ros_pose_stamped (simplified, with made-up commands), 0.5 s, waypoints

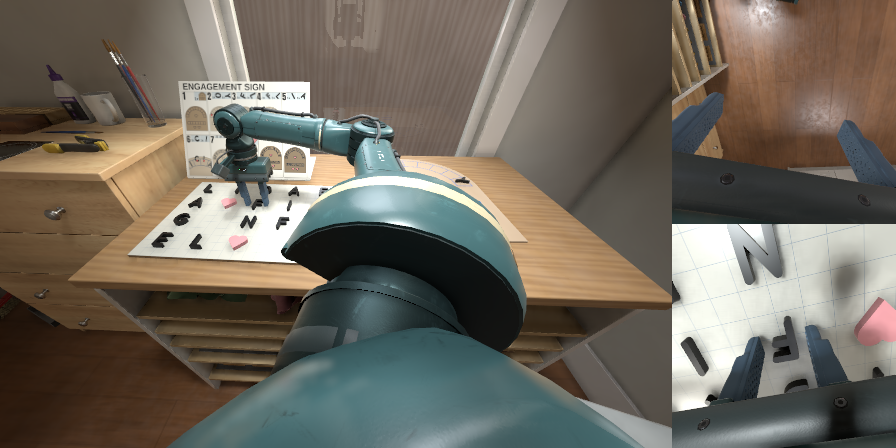R 426 -503 845, -2 0 -100, 97 25 -2, 41. L 378 175 1136, 0 0 -100, 0 100 0, 110. Base. Head -72 40. Camera 56 -81 1197, 24 -73 -64, -95 -31 0
right_pose: {position: {x: 0.4259, y: -0.5028, z: 0.8447}, orientation: {x: -0.611, y: -0.792, z: 0.007, w: 0.005}}
right_gripper: {position: 0.0405}
left_pose: {position: {x: 0.3779, y: 0.1754, z: 1.1357}, orientation: {x: -0.001, y: 1.000, z: 0.000, w: 0.000}}
left_gripper: {position: 0.1100}
base: {forward: 0.0000, left: 0.0000, turn_left: 0.000}
head: {pan: -1.253, tilt: 0.701}

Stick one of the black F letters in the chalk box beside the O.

right_pose: {position: {x: 0.4258, y: -0.5037, z: 0.8435}, orientation: {x: -0.611, y: -0.792, z: 0.007, w: 0.005}}
right_gripper: {position: 0.0024}
left_pose: {position: {x: 0.3779, y: 0.1755, z: 1.1356}, orientation: {x: -0.001, y: 1.000, z: 0.000, w: 0.000}}
base: {forward: 0.0000, left: -0.0001, turn_left: 0.000}
